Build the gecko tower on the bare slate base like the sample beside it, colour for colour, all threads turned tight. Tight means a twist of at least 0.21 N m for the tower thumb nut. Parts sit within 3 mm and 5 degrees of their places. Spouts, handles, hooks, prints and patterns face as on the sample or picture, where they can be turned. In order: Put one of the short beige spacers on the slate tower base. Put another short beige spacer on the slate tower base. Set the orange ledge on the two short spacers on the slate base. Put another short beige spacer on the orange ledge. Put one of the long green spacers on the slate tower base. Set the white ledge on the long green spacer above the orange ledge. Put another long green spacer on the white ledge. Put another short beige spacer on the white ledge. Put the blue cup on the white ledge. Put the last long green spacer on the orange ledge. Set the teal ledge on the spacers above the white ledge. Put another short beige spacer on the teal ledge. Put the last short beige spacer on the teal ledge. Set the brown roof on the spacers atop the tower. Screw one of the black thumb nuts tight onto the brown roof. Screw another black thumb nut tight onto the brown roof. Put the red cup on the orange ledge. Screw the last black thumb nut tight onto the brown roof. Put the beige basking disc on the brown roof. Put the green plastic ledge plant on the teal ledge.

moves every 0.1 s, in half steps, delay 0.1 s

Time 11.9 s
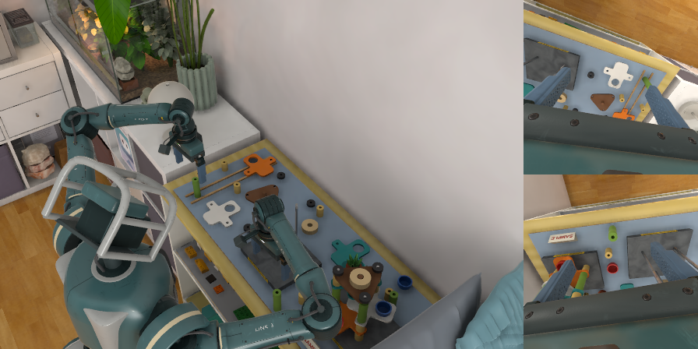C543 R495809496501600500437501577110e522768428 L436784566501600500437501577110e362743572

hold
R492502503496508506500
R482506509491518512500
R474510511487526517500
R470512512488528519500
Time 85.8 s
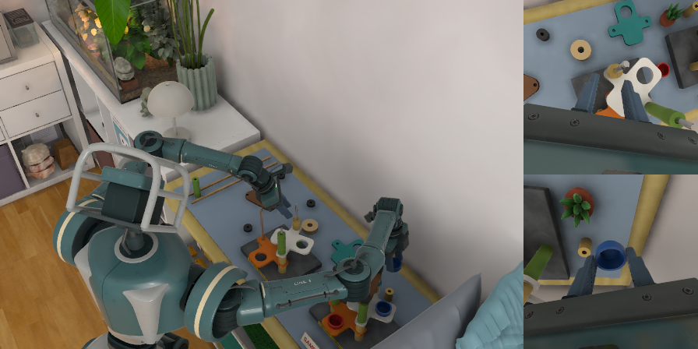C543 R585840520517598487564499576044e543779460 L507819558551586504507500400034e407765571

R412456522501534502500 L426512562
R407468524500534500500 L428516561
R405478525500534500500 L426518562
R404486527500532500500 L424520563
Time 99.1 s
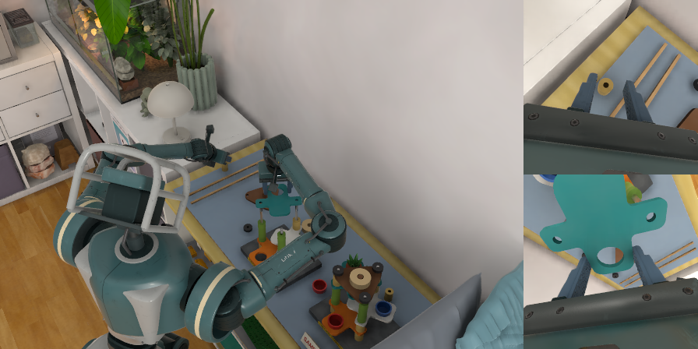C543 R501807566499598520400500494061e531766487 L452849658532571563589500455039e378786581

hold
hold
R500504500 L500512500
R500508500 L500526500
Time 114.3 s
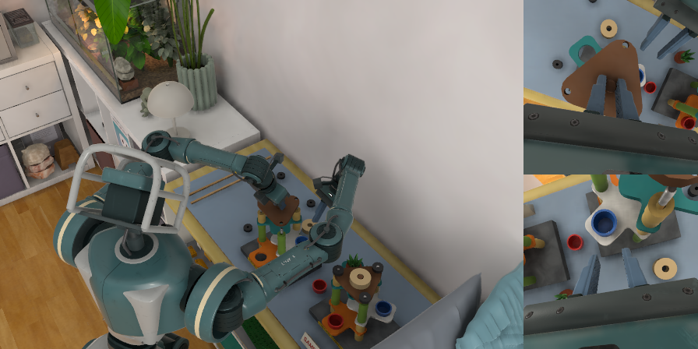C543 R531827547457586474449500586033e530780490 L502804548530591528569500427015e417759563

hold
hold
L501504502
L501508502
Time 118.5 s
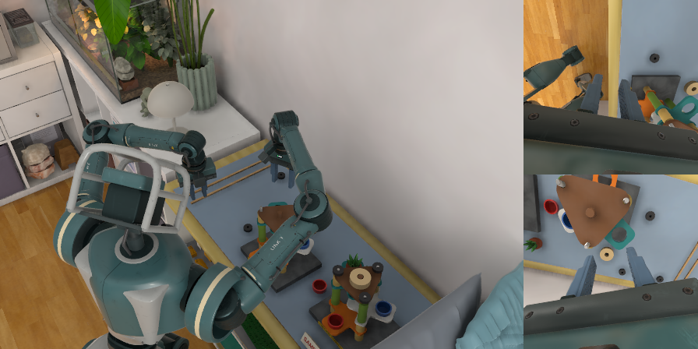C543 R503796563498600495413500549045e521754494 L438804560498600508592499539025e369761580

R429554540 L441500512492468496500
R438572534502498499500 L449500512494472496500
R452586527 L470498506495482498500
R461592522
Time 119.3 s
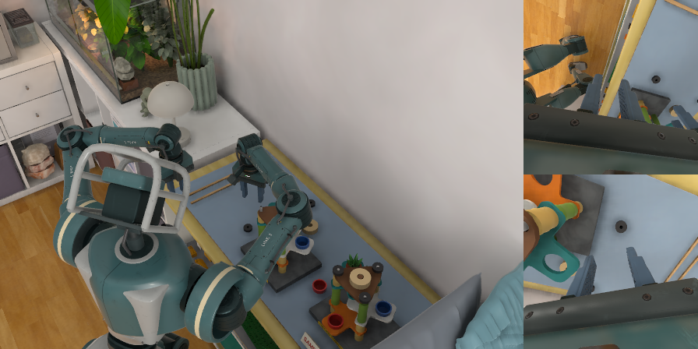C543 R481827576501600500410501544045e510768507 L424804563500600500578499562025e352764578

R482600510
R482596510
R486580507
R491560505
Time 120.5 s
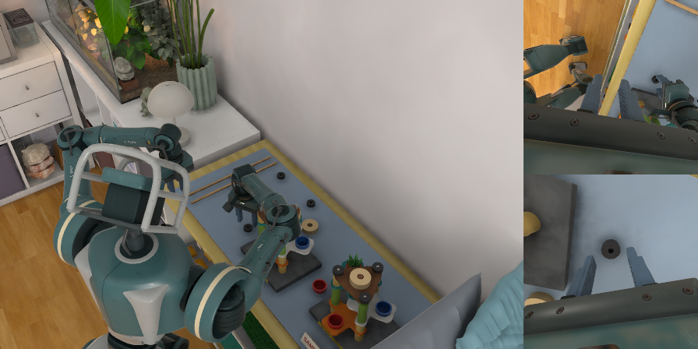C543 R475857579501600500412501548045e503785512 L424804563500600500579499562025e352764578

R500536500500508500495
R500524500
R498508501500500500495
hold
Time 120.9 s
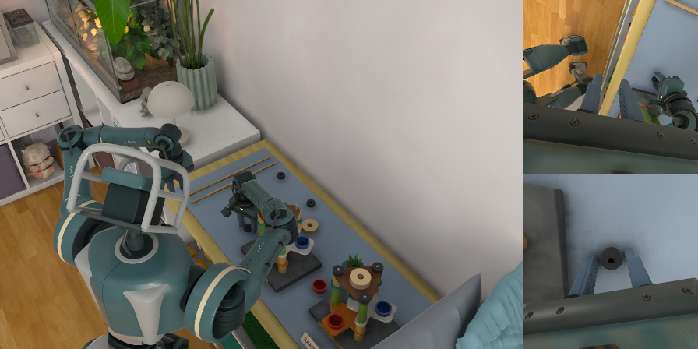C543 R475864579501600500417501556040e502789512 L424804563500600500579500562025e352764578

R500500500500500500495
hold
R500500500500500500495
R500500500
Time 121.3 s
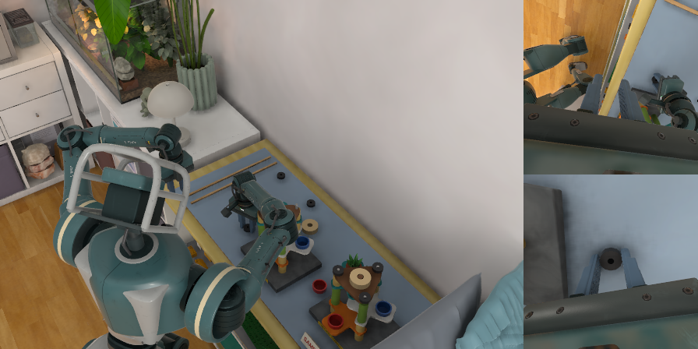C543 R475864579501600500417501556030e502789512 L424804563500600500579499562025e352764578

hold
R500496500
R501476497500498500495
R502452495500496500500
R505430490500494500500
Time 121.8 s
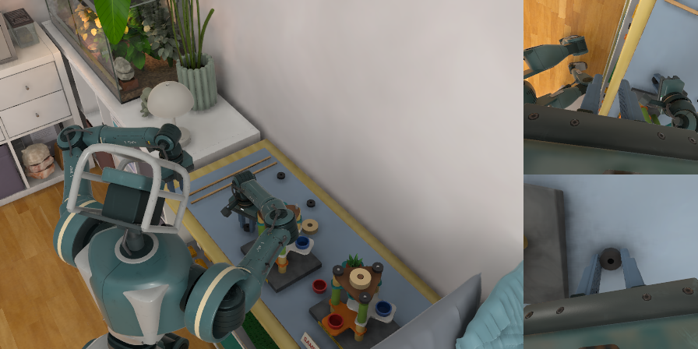C543 R475862579501600500417501555029e503788512 L424804563500600500579500562025e352764578

R509418484500490500504
R510412481500488500500
R510412480498488501500
R510408480498490501500
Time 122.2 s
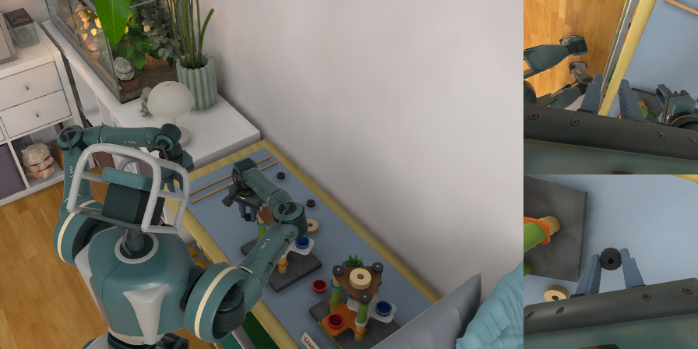C543 R477846576501600501413501550029e509778509 L424804563500600500579499562025e352764578

R512406479500488500500
R512404475500488500500
R513404472498488501500
R517406469498488501500
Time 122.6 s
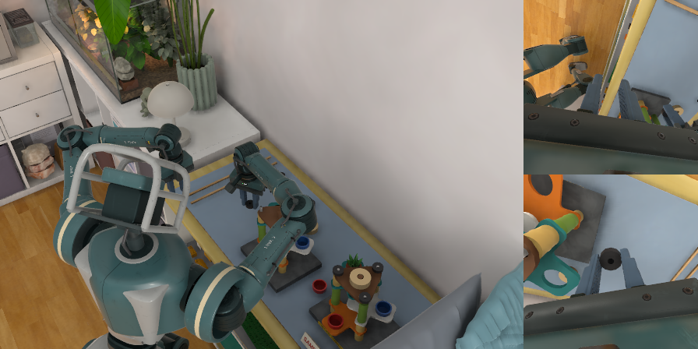C543 R479825571501600501409500542029e514768504 L424804563500600500579500562025e352764578

R519412464500488500500
R526430448500488500500
R531454436498488501500
R529486443498490501500e540490452 L500500500
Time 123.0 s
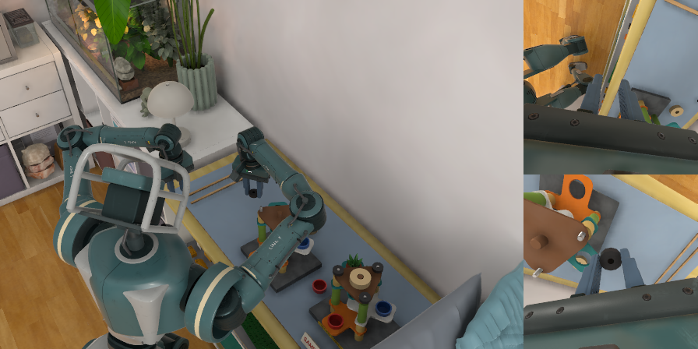C543 R483807563500600501406500534029e520759497 L424804563500600500579499562025e352764578

R520512459500494500500e529498467
R510518480499496498500
hold
hold
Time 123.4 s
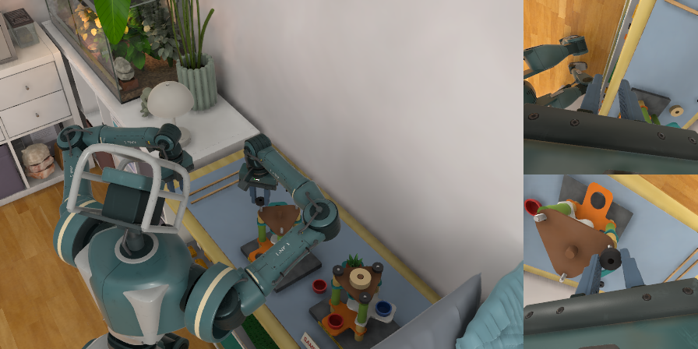C543 R488807553501600500404501528029e527758489 L424804563500600500579499562025e352764578

hold
R500504500
R500508500
R500512500
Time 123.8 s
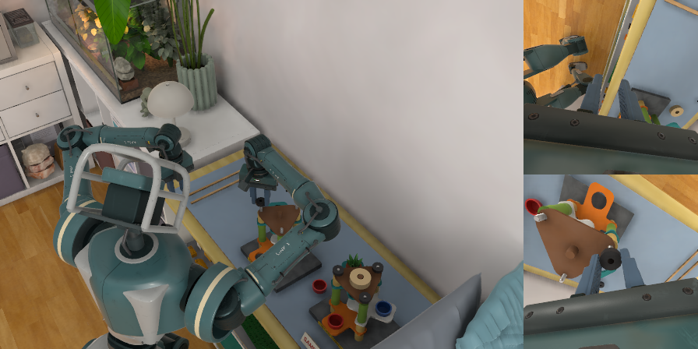C543 R488807553501600500404501528029e526758489 L424804563500600500579499562025e352764578

R500514500
R500514500
R500512500
R500512500
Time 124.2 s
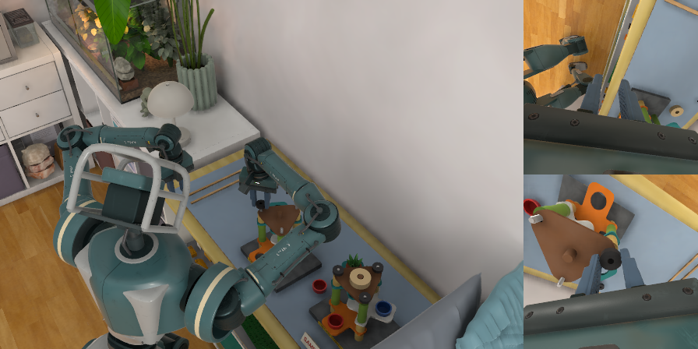C543 R488810553501600500404501528029e527760490 L424804563500600500579500562025e352764578

R500512500
R500510500
hold
hold
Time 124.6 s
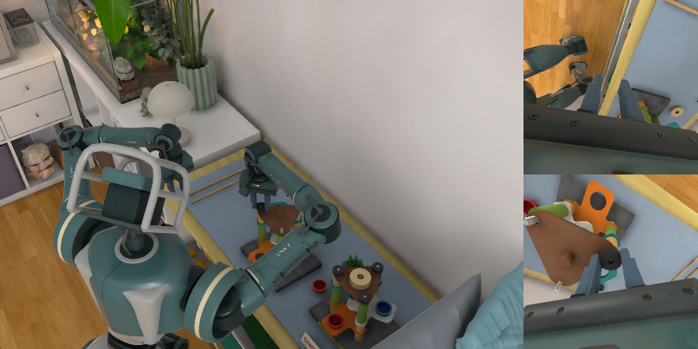C543 R488812553501600500404501528029e527761490 L424804563500600500579499562025e352764578

R501500502500544500500
R501500502500588500500
R501500502500606500500
R501500502500606500500e497484497
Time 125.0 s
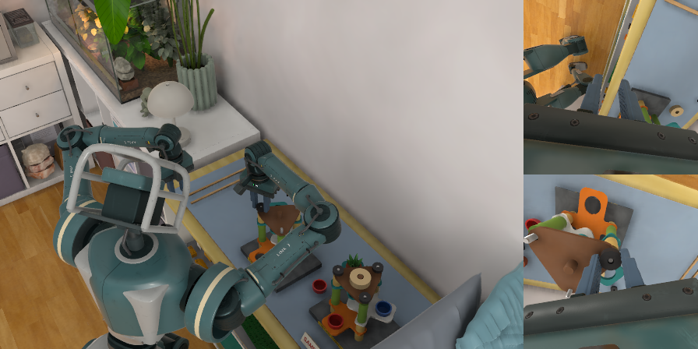C543 R488813553501600500417501556029e527760490 L424804563500600500579499562025e352764578

R501500502500606500500
R501500502500608500500
R501500502500608500500
R501500502500606500500e495482498
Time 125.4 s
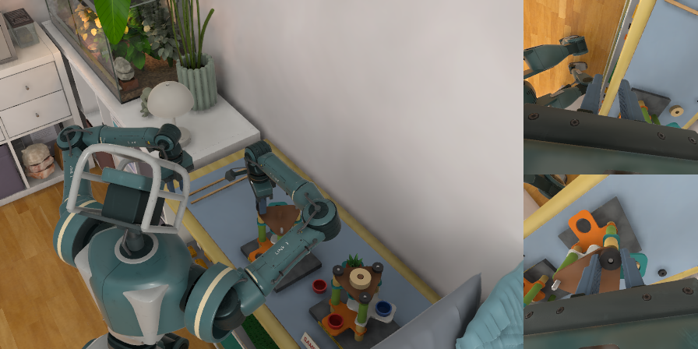C543 R488813553501600500482501598029e526757489 L424804563500600500579499562025e352764578

R501500502500606500500
R501500502500606500500
R500500500500608500500
R500500500500606500500e494480496
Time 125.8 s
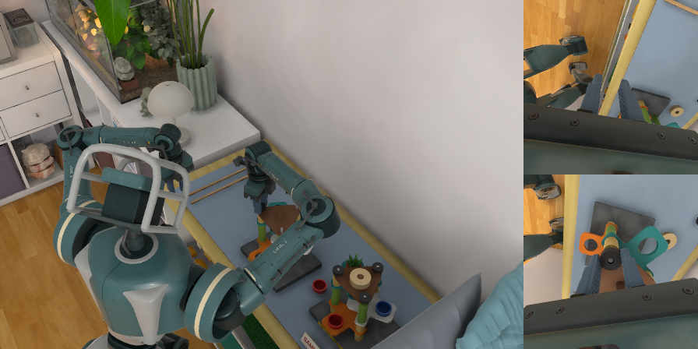C543 R488813553500600500556500583029e525754489 L424804563500600500579499562025e352764578

R500500500500606500500
R500500500500608500500
R500500500500608500500
R500500500500606500500e490478497
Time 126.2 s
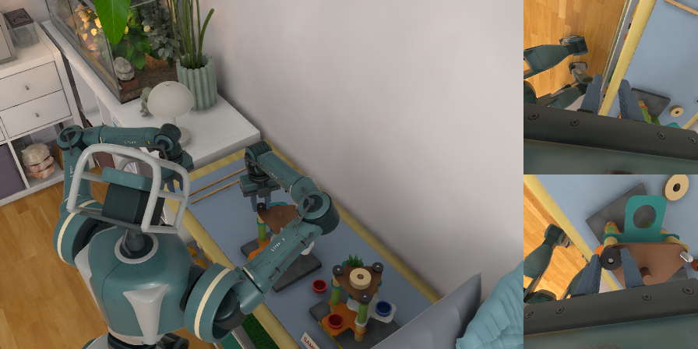C543 R488813553500600500598500518029e524750488 L424804563500600500579499562025e352764578

R500500500500606500500
R500500500500606500500
R500498500500606500500
R500498500500606500500e485474499
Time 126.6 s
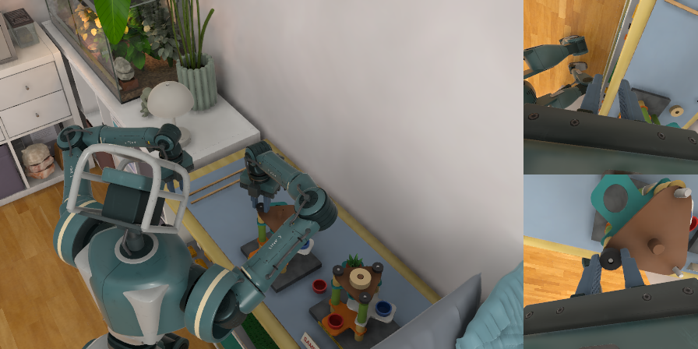C543 R488813553500600500582500443029e522746488 L424804563500600500579500562025e352764578

R500498500500606500500
R500498500500606500500
R500498500500608500500
R500498500500606500500
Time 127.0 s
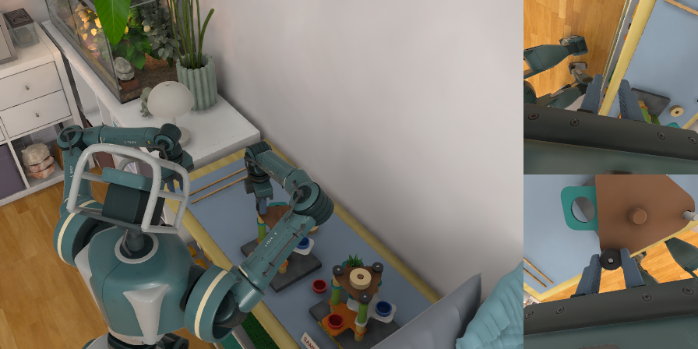C543 R488813553500600500518500402029e519741487 L424804563500600500579499562025e352764578

R500498500500606500500
R500498500500600500500
R500498500500562500500e483480500
R500498500500524500500
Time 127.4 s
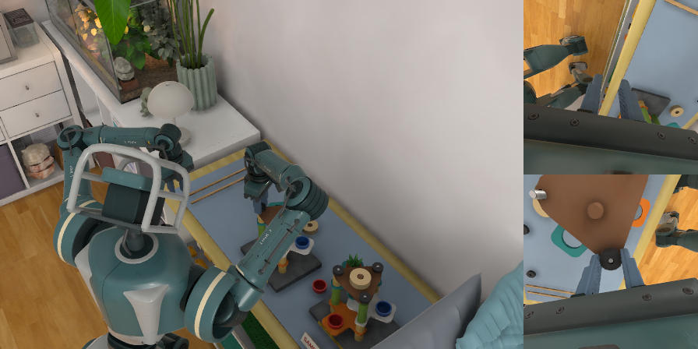C543 R488813553500600500445500417029e516736487 L424804563500600500579500562025e352764578

hold
hold
R500498500500500500511
R500498500500492500500
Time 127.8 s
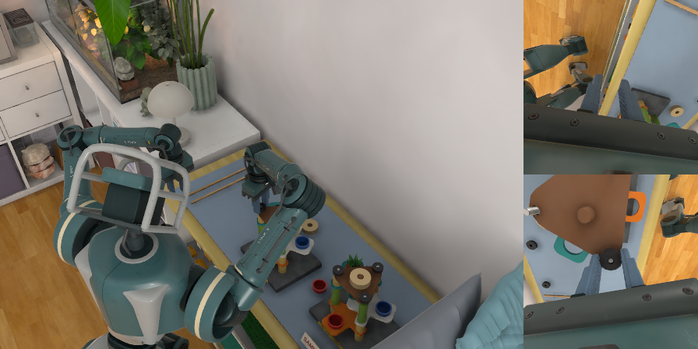C543 R488813553500600500436500423029e514735487 L424804563500600500579500562025e352764578

R500498500500454500500
R500500500498414501500
R502502499500394500500
R500502500500390500500
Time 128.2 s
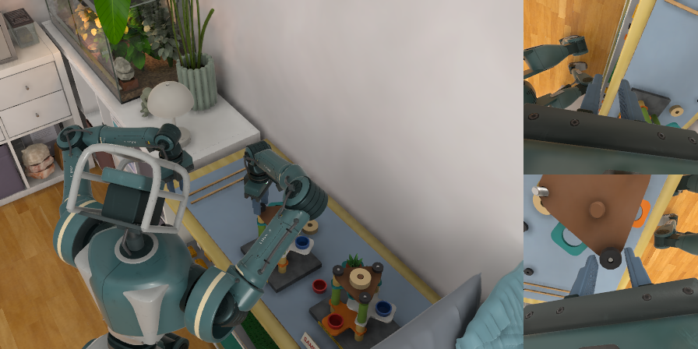C543 R488812553500600500464500407040e516737487 L424804563500600500579499562025e352764578

R500500500500390500500
R500500500500390500500
R500500500500390500500
R500502500500390500500e509516501
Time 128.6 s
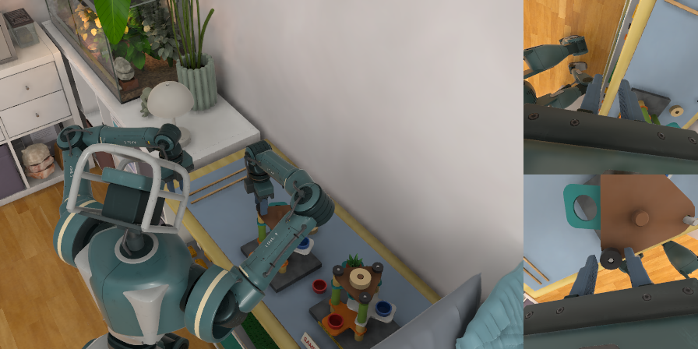C543 R488812553500600500543500410040e521743488 L424804563500600500579499562025e352764578

R500502500500390500500
R500500500500390500500
R500500500500390500500 L500500500
R500500500500390500500
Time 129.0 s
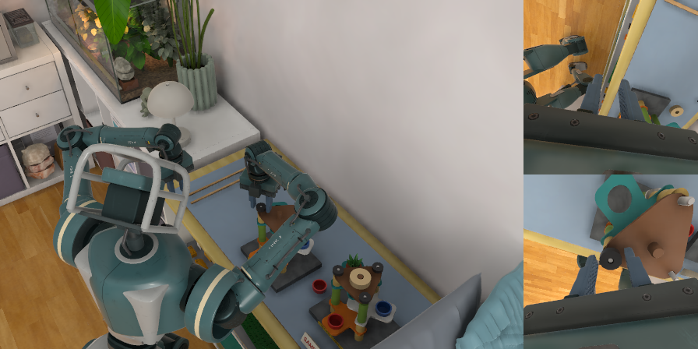C543 R488813553500600500595499469040e523748488 L424804563500600500579499562025e352764578

R500500500500390500500
R500500500500390500500
R500500500501390502500e506514500
R500500500500390500500
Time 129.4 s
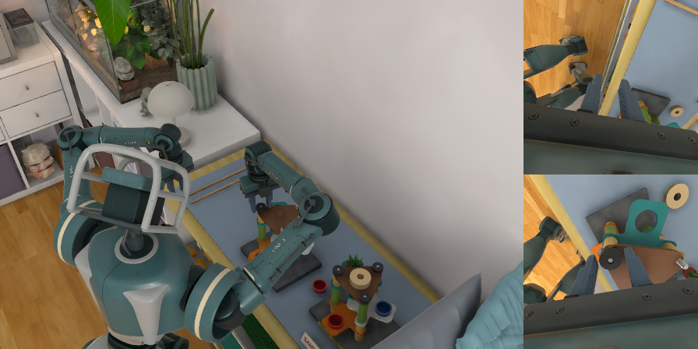C543 R488812553501600500588500548040e525752489 L424804563500600500579499562025e352764578

R500500500500390500500
R500500500500390500500
R500500500500390500500
R500500500500390500500e503510501
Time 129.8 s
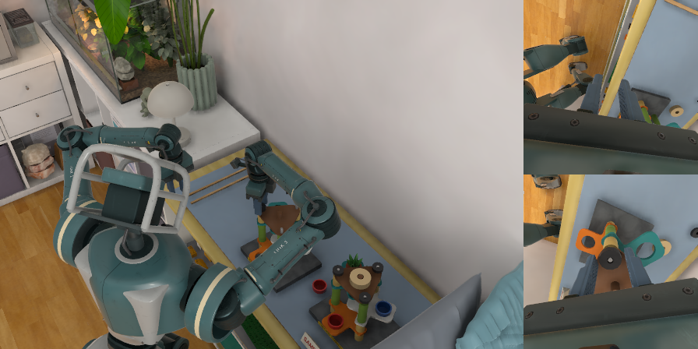C543 R488813553501600500526500597040e526756489 L424804563500600500579499562025e352764578

R500502500500390500500
R500500500500390500500
R500500500500390500500
R500500500500390500500
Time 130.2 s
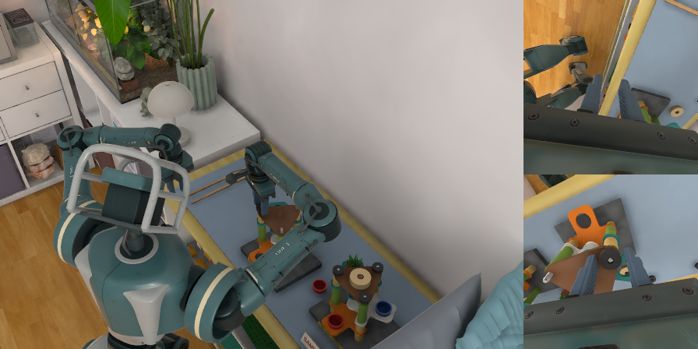C543 R488813553501600500447500585040e527759489 L424804563500600500579499562025e352764578

R500500500500390500500e503510501
R500500500500398500495
R500500500500438500500
R500500500500484500495
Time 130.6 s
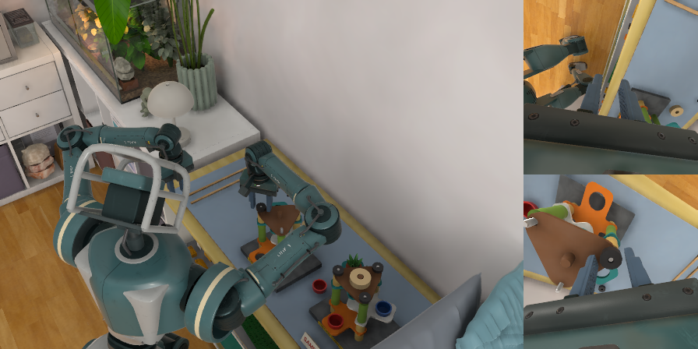C543 R488813553500600500403500522037e527761490 L424804563500600500579499562025e352764578

R500500500500516500495
R500500500500534500495
R500500500500564500495
R500500500500590500500e496484499
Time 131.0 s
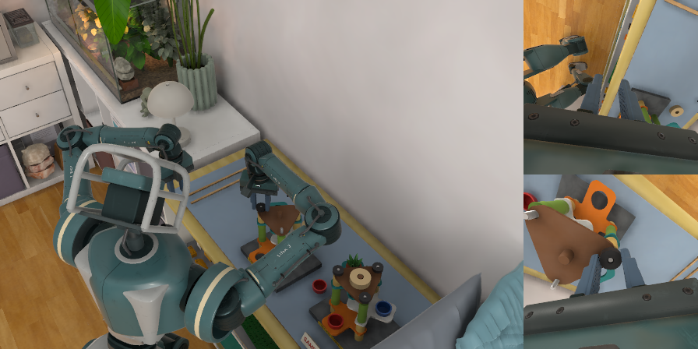C543 R488813553500600500403500526029e527762490 L424804563500600500579499562025e352764578

R500500500498604501495
R500500500498608501500
R500500500500606500504
R500500500500606500500
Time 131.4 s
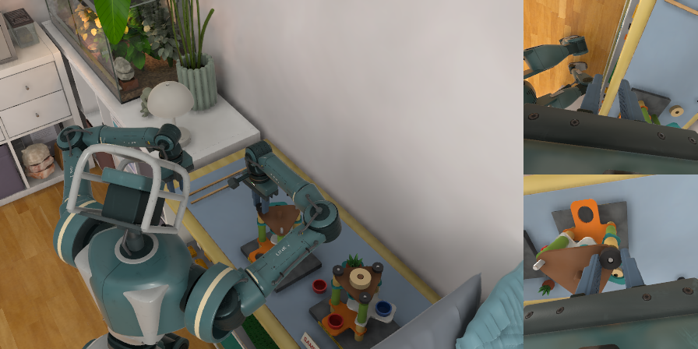C543 R488813553500600500444500583029e527759489 L424804563500600500579499562025e352764578

R500500500498608501500e494482500
R500500500500608500500
R500500500500608500500
R500500500498606501500
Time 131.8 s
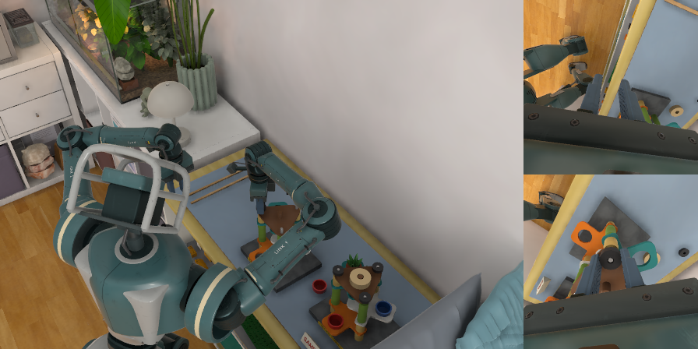C543 R488813553501600500520500598029e526756489 L424804563500600500579499562025e352764578

R500500500500606500500
R500500500500608500500e493480498
R500500500498608501500
R501500502500606500500
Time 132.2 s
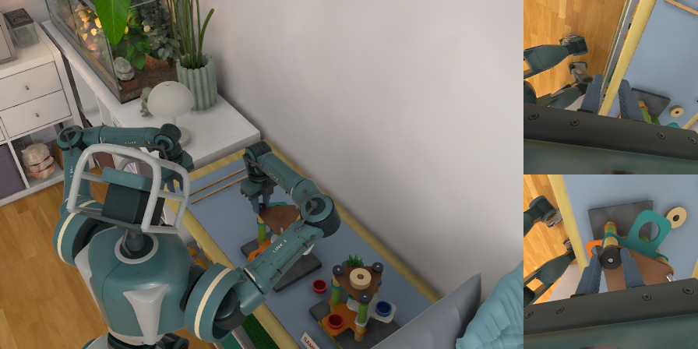C543 R488813553501600500583499555029e525752488 L424804563500600500579500562025e352764578

R501500502500606500500
R501500502500608500500e490478497
R501500502500608500500
R501500502500608500500
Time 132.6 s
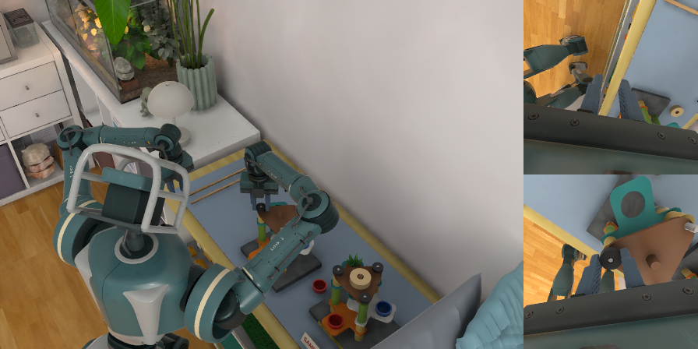C543 R488813553501600500598499480029e523749488 L424804563500600500579499562025e352764578

R501500502500606500500
R501500502500606500500e487476498
R501500502500608500500
R501500502500608500500
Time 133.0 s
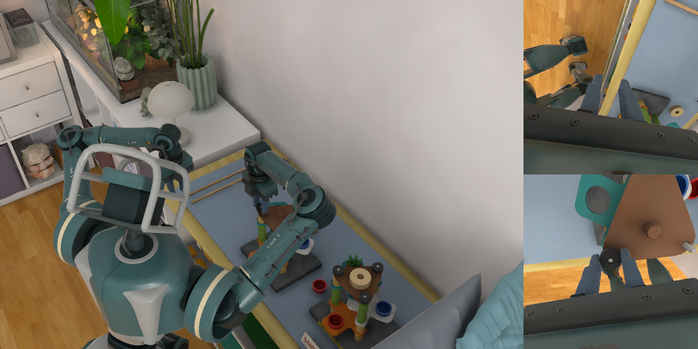C543 R488813553501600500555499417029e521744488 L424804563500600500579499562025e352764578

R501500502500608500500
R500500500500606500500
R500500500500606500500
R500500500500600500500e478472497
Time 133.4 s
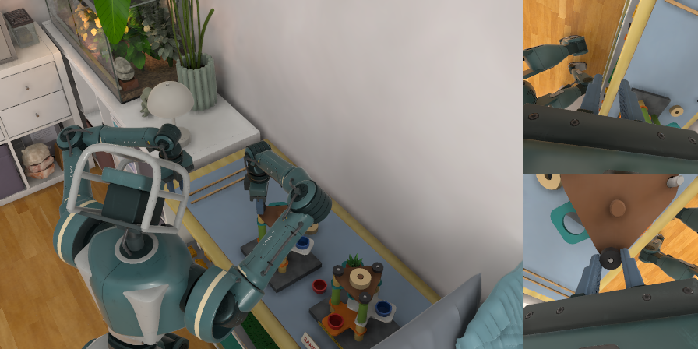C543 R488813553500600500479500402029e518740487 L424804563500600500579499562025e352764578

R500500500500564500500
R500500500500524500500
hold
hold
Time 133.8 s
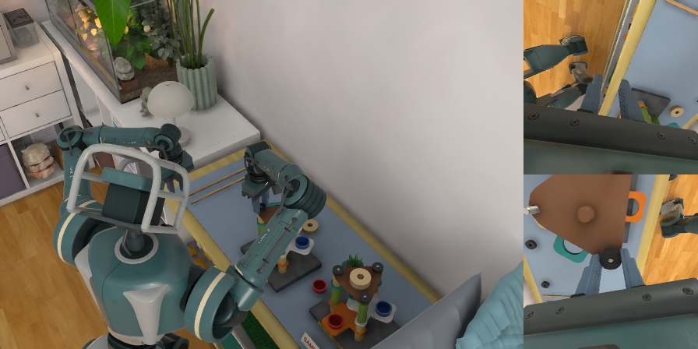C543 R488813553500600500436500423029e515736487 L424804563500600500579500562025e352764578

R500500500500500500511
hold
hold
hold
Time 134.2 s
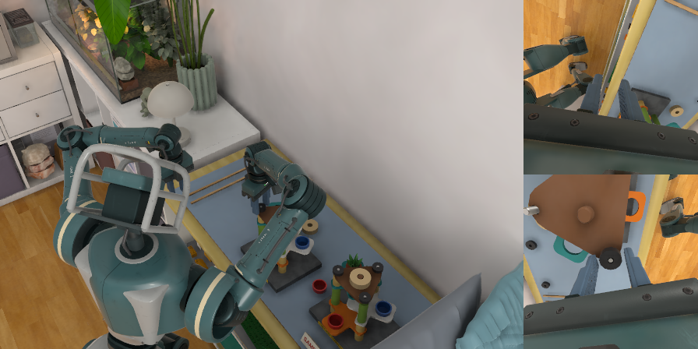C543 R488813553500600500436500423040e515736487 L424804563500600500579499562025e352764578

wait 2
R500502500500476500500
R500502500500436500500
R502502499500408500500
R500500500500398500500
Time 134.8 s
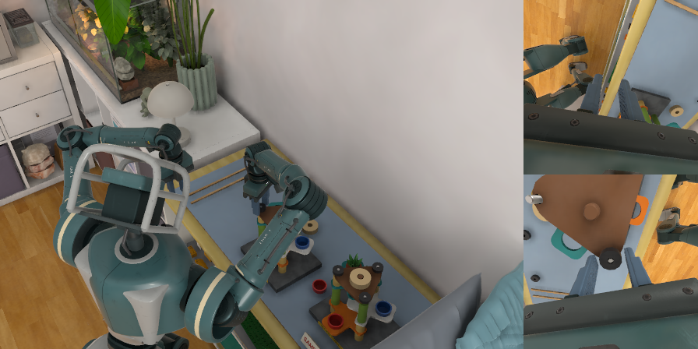C543 R488813553500600500454500411040e516737487 L424804563500600500579499562025e352764578

R500500500500396500500
R500500500500396500500
R500500500500396500500
R500500500500396500500e511518500
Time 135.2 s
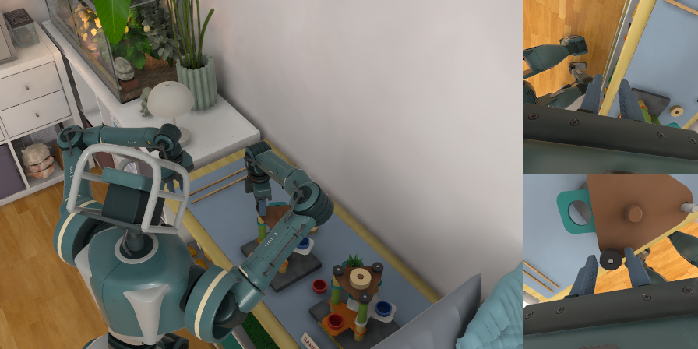C543 R488813553500600499528499404040e520743488 L424804563500600500579499562025e352764578

R500500500500396500500
R500500500501396502500
R500500500501396502500
R500500500500396500500
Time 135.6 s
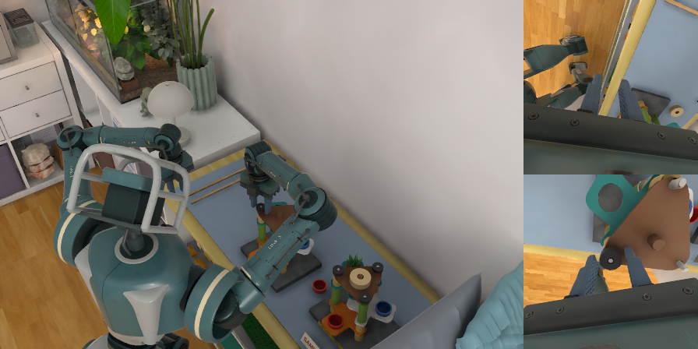C543 R488813553500600500587499451040e523747488 L424804563500600500579499562025e352764578

R500500500500396500500e505512502
R501500502500396500500
R500500500500396500500
R500502500500396500500
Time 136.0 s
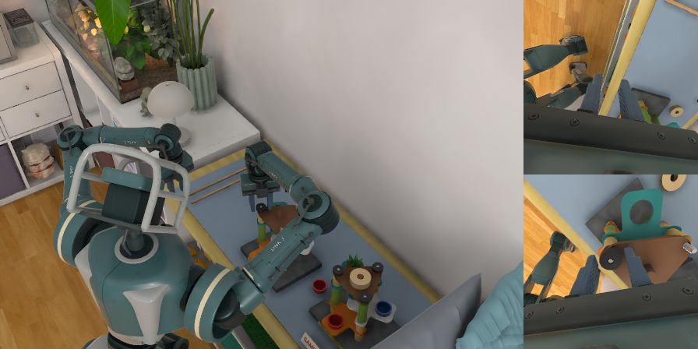C543 R488813553500600500597500525040e524751488 L424804563500600500579499562025e352764578

R500500500500398500500
R500500500501396502500
R500500500501396502500e504510501
R500500500500396500500
